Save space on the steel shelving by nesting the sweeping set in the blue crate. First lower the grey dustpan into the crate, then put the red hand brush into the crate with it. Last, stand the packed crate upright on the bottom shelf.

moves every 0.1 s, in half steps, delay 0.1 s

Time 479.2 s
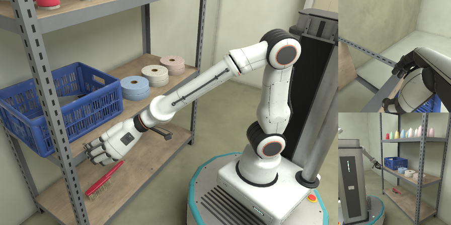C534 R439676442435553554454529416074t521519676i530614678m505614678r482615673l461618655e581575444

R504548500506500492500
R504576502510504489500
R499598511511510488500
R492602521511516488500
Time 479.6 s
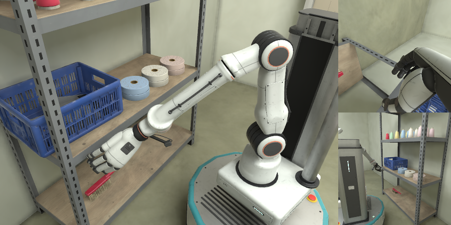C534 R440690443439553558454537419074t521519676i530614678m505614678r482615673l461618655e570577442

R486592531506524492500
R481586542502532496500
R476576546498536499500
R474568547497536501500
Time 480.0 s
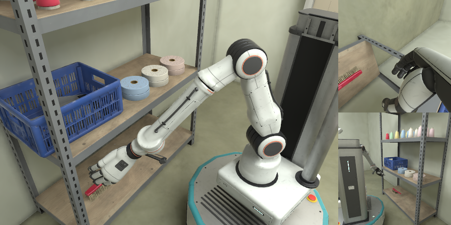C534 R438711452456554572441543431074t521519676i530614678m505614678r482615673l461618655e551584439

R473562549497536505500
R475556550498536508500
R473554549497536510500
R471554548496536512500
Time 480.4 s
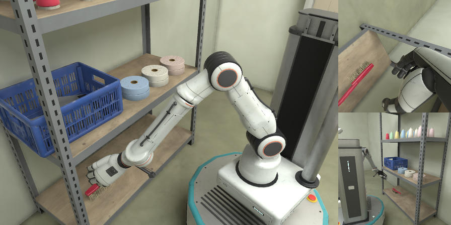C534 R433725463476554581423540450074t521519676i530614678m505614678r482615673l461618655e535595438

R471550548495534513500
R471550548496532516500
R470548545495532518500
R470548545495532518500
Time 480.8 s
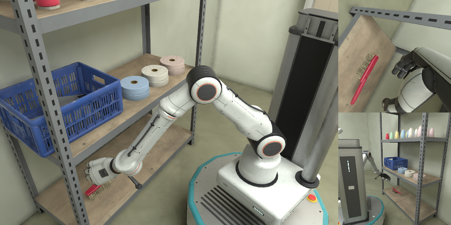C534 R428738474494555583410532472074t521519676i530614678m505614678r482615673l461618655e523608438

R468544544494530520500
R469544543494530521500
R470546541493530523500
R469546538491528522500
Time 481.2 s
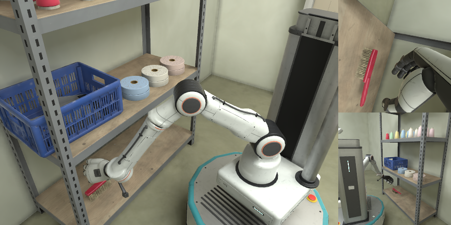C534 R423749483507559580402519495074t521519676i530614678m505614678r482615673l461618655e514621440

R470542536491528522500
R471540535489528521500
R474538529490526520500
R477530524491522518500
